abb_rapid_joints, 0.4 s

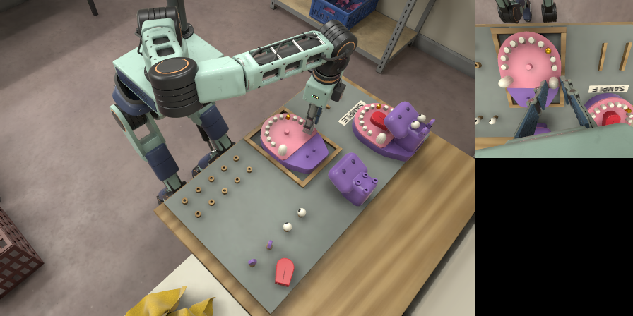R joints 35 70 94 108 -70 87 -121, 456 161 81, 0 0 -100, -25 97 0, 31. Torso joints 309. Base. Camera 741 -418 865, -38 38 -85, 70 71 0
MoveAbsJ [34.9,70.4,93.6,108.4,-70.1,87.2,-120.7], vmax, fine, tool0;
g_MoveTo 31.5;
Set_torso [309.4];
Set_base [0.0,0.0,0.0];

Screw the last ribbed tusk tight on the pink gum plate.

MoveAbsJ [35.0,69.3,92.9,108.4,-69.3,86.1,-115.2], vmax, fine, tool0;
g_MoveTo 15.2;
Set_base [-0.1,-0.1,0.0];
